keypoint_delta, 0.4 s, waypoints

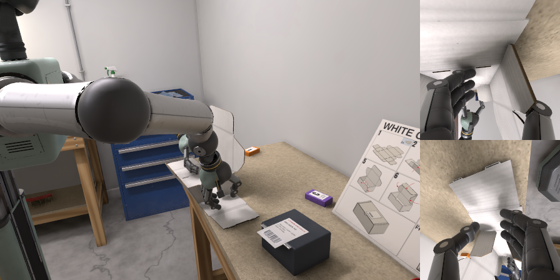R 10 454 775, 19 91 36, -95 26 -14, 37, tips 0 -28 145, 23 27 146, 0 26 147, -23 27 147. L -62 466 1053, 48 64 -60, 86 -21 46, 55, tips 0 37 145, 23 -34 145, 0 -36 147, -23 -36 147. Base. Camera 1367, -2 33 95, 100 7 0

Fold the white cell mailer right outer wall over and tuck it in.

R506498493505501498497503496t500500500i500500500m500500500r500500500 L492521498495504499503503505t500498500i500466499m500500500r500500500 B500500500
